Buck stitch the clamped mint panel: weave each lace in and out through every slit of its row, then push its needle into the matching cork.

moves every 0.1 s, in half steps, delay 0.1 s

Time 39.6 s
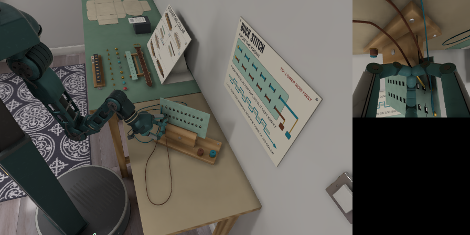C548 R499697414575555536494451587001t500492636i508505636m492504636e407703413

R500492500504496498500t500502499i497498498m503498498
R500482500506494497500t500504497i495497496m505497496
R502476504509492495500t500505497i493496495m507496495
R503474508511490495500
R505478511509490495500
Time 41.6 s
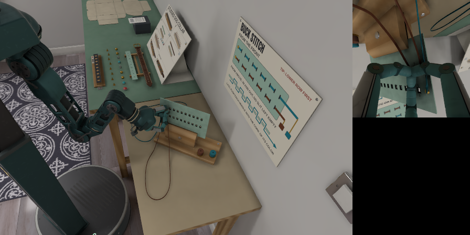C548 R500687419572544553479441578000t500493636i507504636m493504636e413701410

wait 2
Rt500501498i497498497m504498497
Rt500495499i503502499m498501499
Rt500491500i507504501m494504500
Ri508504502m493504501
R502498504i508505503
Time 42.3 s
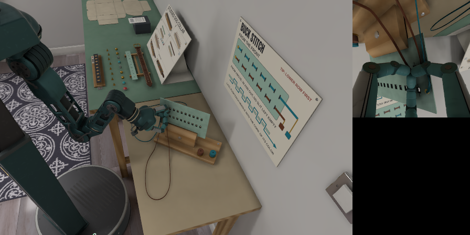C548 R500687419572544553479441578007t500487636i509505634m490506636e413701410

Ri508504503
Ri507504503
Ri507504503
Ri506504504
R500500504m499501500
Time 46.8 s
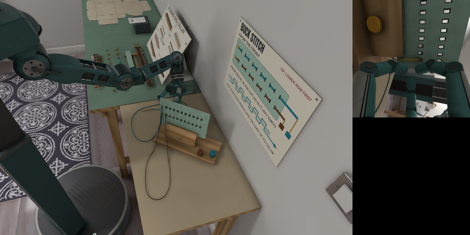C548 R503691433473523406445417496016t500484636i514508637m486508636e452664452

R500500500
hold
hold
R502498498502498496500
R504498496505496490500
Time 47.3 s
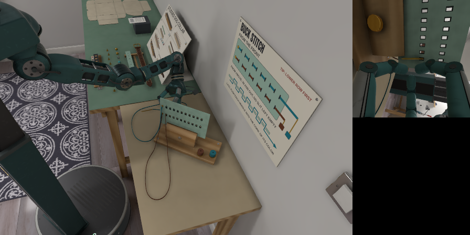C548 R503691433473523407444417496016t500484636i514508637m486508636e452664452

R507498493510494485500
R507496493512492481500
R505494492512488479500
R503494492513486475500
R499494492515484473500
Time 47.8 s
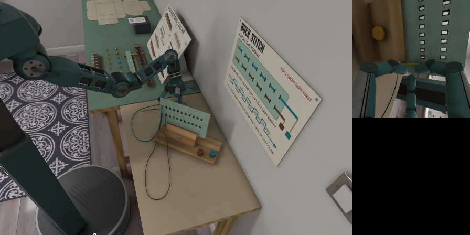C548 R505691431485536408433428483016t500484636i514508637m486508636e448672449

R495494493515484473500
R492494495515484473500
R490494497513484475500
R490494499510486479500
R492496499508490483500
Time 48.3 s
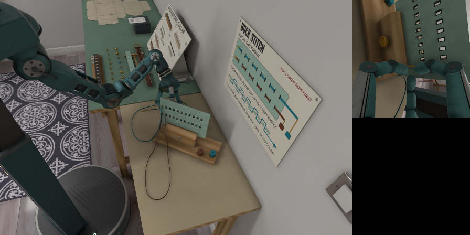C548 R504689430509549414422450463016t500484636i514508637m486508636e437684444

R495502493505492487500
R497508488503496492500
R502512480
R504512478
R504514478
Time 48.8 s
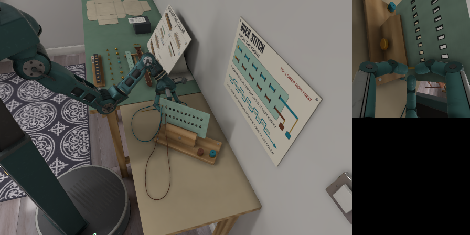C548 R503691427517552416420458458016t500484636i514508637m486508636e432689440

R504512482
R503506488
hold
hold
Rt500502500i498499500m502499500
Rt500504500i496498500m504498500
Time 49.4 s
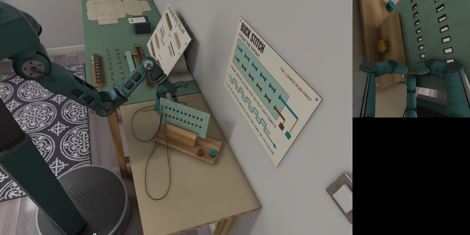C548 R504693424517551416420458458016t500484636i514508636m486508636e431690438

Rt500504500m504498500
Rt500504500i496498500m504497500
Rt500504500i496498500m504497500
Rt500504500i496498500m505497500
Rt500505500i496498500m500500499
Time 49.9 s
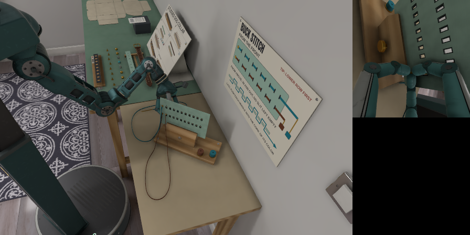C548 R504693424517552416420458458005t500489636i509505636m490506637e431690438

Rt500505500i495497500
Rt500503497i496498497m505497496
R498502498t500502497i496498496m507496496
Rt500504496i494497495m509495496
R504506504i494496495m509495495
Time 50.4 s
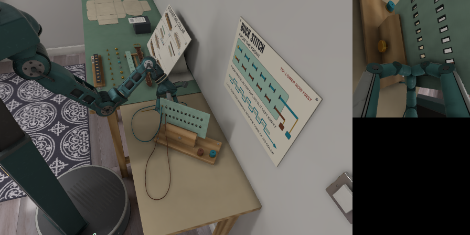C548 R504693424517552416420458458002t500492637i507504637m490506637e431690438

R509512513t500505496i493496494m510494494
R510514517
R508510515t500506496i492495494m511494494
hold
R502500502t500506495i492495493
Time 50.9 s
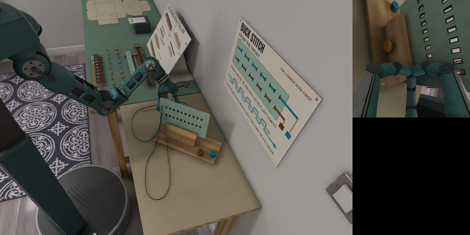C548 R506695427517552416420457458002t500492637i507504637m490506637e432689439

hold
hold
R505508513508498501500
R511516525518498502500
R518524540526498505500
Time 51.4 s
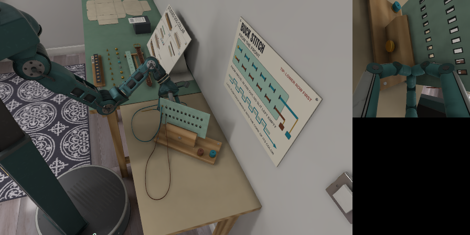C548 R506696428517553417420458457002t500492637i507504638m490506637e432689439

R523530553533498508500
R527536567543498509500
R530538578551498511500
R531540584555496512500t500505496i493496494m510494494
R531542588557496512500t500504497i495497496m508495496
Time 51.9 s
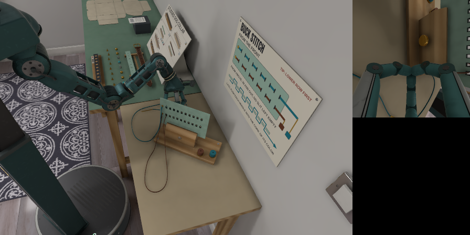C548 R513705444514579440423470443002t500492637i507504638m490506637e439684441

R527540587559496514500
R521534583557498514500
R516528572549498511500i495497495
R512526560541500508500
R508526541532500505500
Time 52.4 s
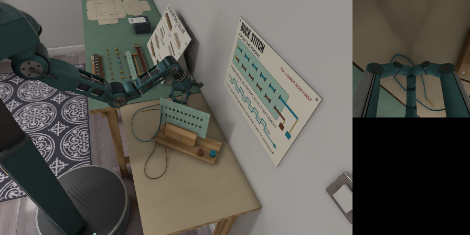C548 R519715468503599484427491432002t500492638i507504638m490506638e447678440

R503528524520500502500
R501528512510500501500
R500526504
R500516500
hold
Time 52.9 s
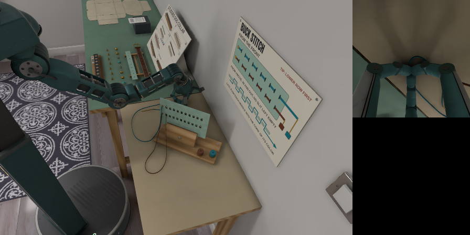C548 R520722475500600500427500431002t500492637i507504638m490506638e447678438

hold
hold
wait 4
Rt500502497i496498496m506496496
Rt500497499i501501498m501499498
Rt500493499i506503499m497502499
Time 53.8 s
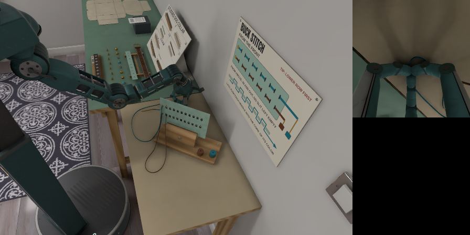C548 R520723475500600501427501431002t500492637i507504637m490506637e447678438

Rt500492500i507504500m496503500
Rt500493501i506504500m495503500
Rt500494502i503502500m497502500
Rm499501500
hold
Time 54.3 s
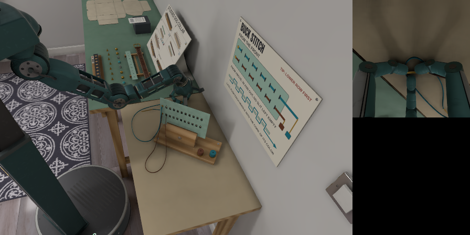C548 R520723475500600500427500431016t500484635i514508636m486508636e447678438

R500492500500498500500t500497502
R500482500500496500500
R498480498500484500500t500499501
R497486494500472500500t500502500
R495490491500458500500t500503499
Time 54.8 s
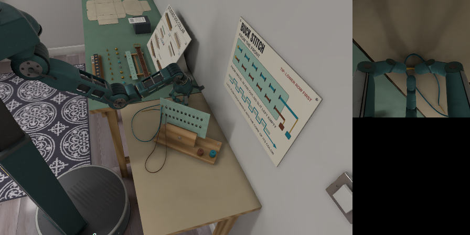C548 R519720474500600500433500426018t500481637i514508636m486508636e447678437

R493490491500448500500
R491490489500440500500
R489490487500436500500
R489490489500438500500
R491490489500440500500
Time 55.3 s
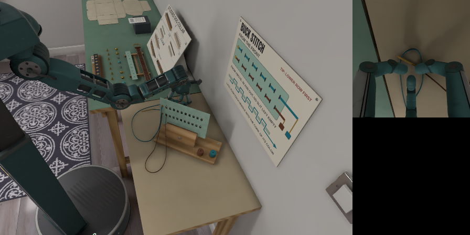C548 R517717472501600500479500402017t500484636i514508636m485508636e451675435

R491492491500446502500
R493492493500456502500
R495494493500468502500
R496496496500478500500
R498498498500488500500
